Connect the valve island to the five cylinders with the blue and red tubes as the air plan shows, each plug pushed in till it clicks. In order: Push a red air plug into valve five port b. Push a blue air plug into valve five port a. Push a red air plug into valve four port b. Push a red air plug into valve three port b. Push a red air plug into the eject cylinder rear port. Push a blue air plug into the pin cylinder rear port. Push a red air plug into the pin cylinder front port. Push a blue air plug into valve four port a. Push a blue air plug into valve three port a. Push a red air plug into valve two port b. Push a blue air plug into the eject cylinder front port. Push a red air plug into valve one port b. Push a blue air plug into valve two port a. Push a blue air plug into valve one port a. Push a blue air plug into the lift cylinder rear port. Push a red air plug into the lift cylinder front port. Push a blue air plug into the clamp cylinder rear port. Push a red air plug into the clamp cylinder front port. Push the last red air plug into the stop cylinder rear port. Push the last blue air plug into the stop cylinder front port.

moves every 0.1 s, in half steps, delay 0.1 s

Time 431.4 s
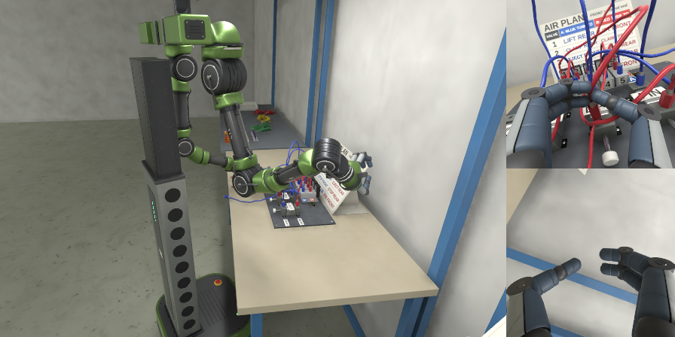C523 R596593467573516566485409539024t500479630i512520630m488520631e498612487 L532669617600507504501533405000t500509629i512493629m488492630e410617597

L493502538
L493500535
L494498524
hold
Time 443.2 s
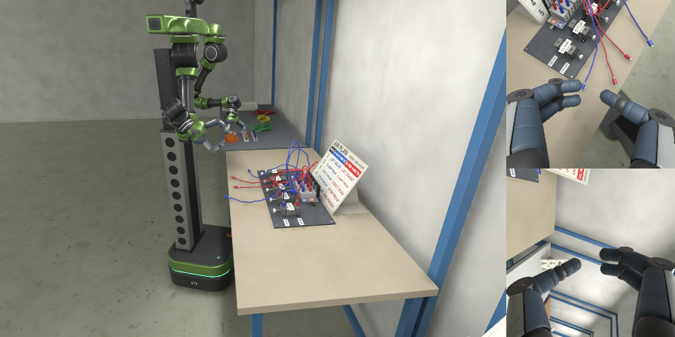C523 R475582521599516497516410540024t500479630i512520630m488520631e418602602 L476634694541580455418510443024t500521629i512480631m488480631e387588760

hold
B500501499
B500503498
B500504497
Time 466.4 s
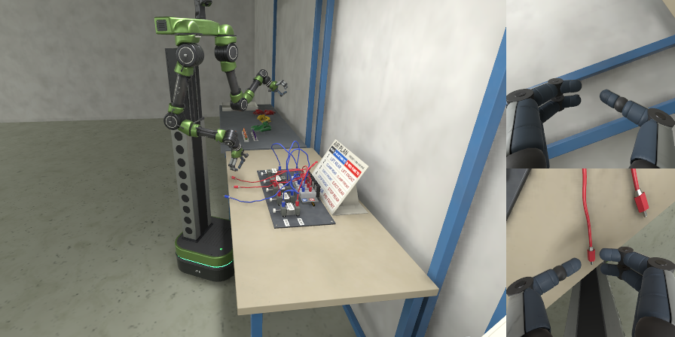C523 R474680662496600498444496417024t500479630i512520630m488520631e384601663 L563582825585516450507591541024t500521630i512480630m488480631e471601786

R497526497503502503500t500504500i500497500m500496500
R496552495504504507500t500502499i500499499m500499499
R495570494506506510500t500504498i500497499m500497499
R496572495506506510500t500501500i500499500m500499500
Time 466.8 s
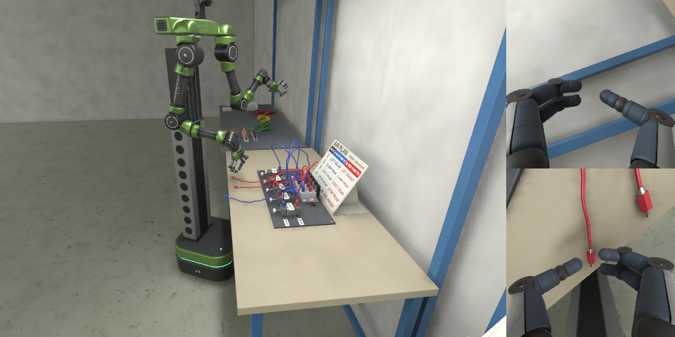C523 R474684662494600499443496418020t500481629i512518630m488518631e386601663 L563582825585516450507591541024t500521630i512480630m488480631e471601786

R497564497t500504499i500498500m500497500
R497552497t500502501i500498501
R496536498t500504501i500496501m500495501
R497520500500500500500t500504501i500496501
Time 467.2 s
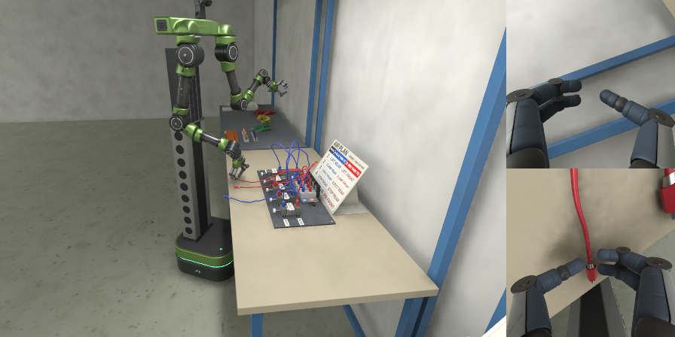C523 R474696662489599502441496419015t500484629i512516630m488516630e392603662 L563582825585516450507591541024t500521630i512480630m488480631e471601786

R497508500t500505500i500495500m500495500
Rt500504501i500495500m500494500
Rt500503501i500495500
Rt500503501i500495500m500500499
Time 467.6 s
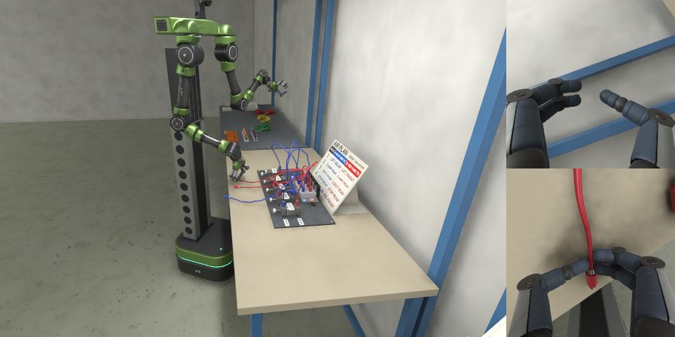C523 R474698662490599502441496419004t500490628i512511630m488511631e393603662 L563582826585516450507591541024t500521630i512480630m488480631e471601786

Rt500499501i500495500m500501499
Ri500495500
Ri500494500
R496504498
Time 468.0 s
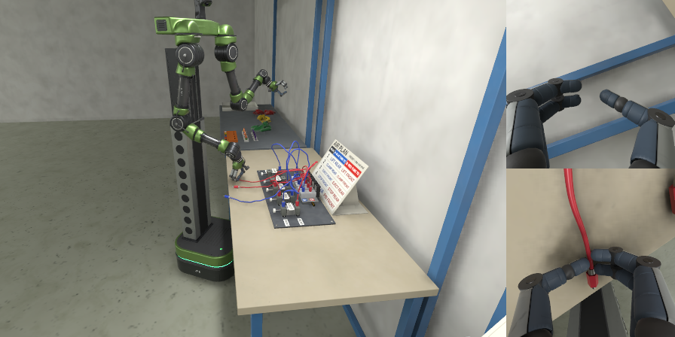C523 R474698662490599502441496419003t500490629i512509631m488511631e393603662 L563582825585516450507591541024t500521630i512480630m488480631e471601786

R496494498t500499501i500499500
R497480500t500502499i500498498m500497498
R497458500t500506497i500496497m500495498
R497444500
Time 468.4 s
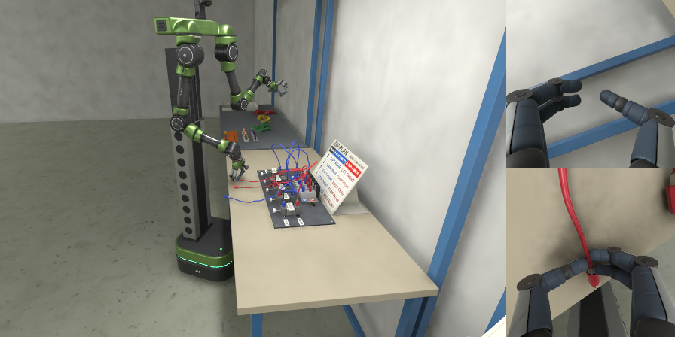C523 R473697662490599502441496419004t500488629i512507631m488511630e393603662 L563582825585516450507591541024t500521630i512480630m488480631e471602786

R497456500t500503498i500497498m500498499
R497478500
hold
R499498498
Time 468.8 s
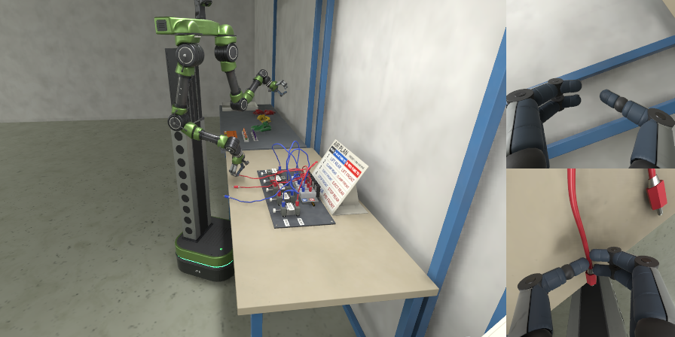C523 R473689662489599502441496419002t500489629i512507631m488509630e390603663 L563582825585516450507591541024t500521630i512480630m488480631e471601786

hold
hold
R499484498499496490500t500504498i500496498m500498499
R500470497497492479500t500506497i500495497m500496498
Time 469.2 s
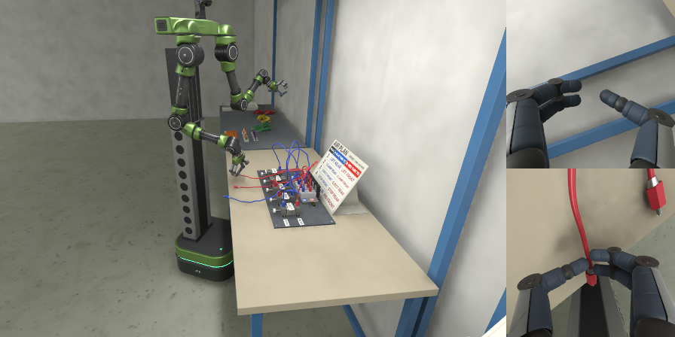C523 R473689662489599502441496419002t500489629i512507631m488509630e390603663 L563582825585516450507591541024t500521630i512480630m488480631e471601786

R503454497495490467500i500494497
R506448498494488460500
R511444498495488457500
R519444497493486456500t500507496m500496498
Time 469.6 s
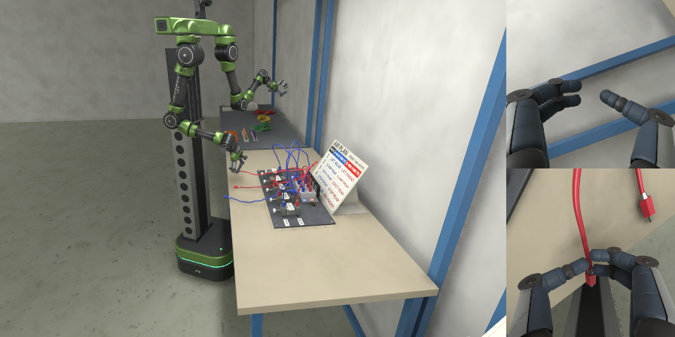C523 R475682661506600500446503416001t500490629i512507631m488509630e382600665 L563582825585516450507591541024t500521630i512480630m488480631e471601786

R527444498493486456500t500506496
R531448499493486456500
R537450503493488456500
R541452504491488455500t500507496
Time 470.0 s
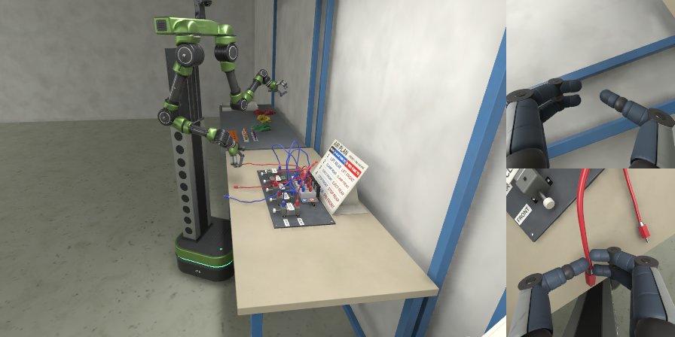C523 R480672661533594498456513411001t500490629i512507631m488509630e374596669 L563582825585516450507591541024t500521630i512480630m488480631e471601786

R545456506491488455500t500506496
R546460508491488455500
R547462512491488455500
R548464516491488455500
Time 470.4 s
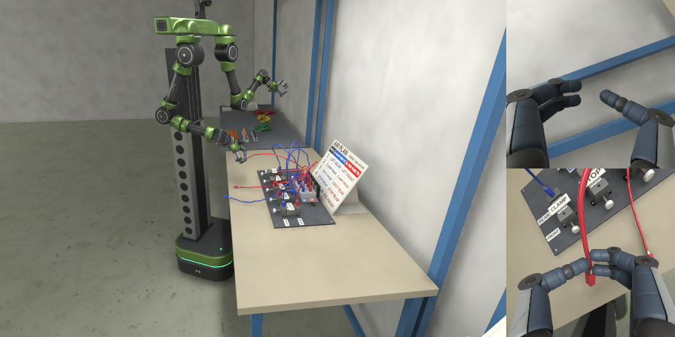C523 R489664663558582496467519407001t500490629i512507630m488509630e371594669 L563582825585516450507591541024t500521630i512480630m488480631e471601786

R548468519489490457500
R551472519489490457500
R552478521486490456500
R557486520485490458500
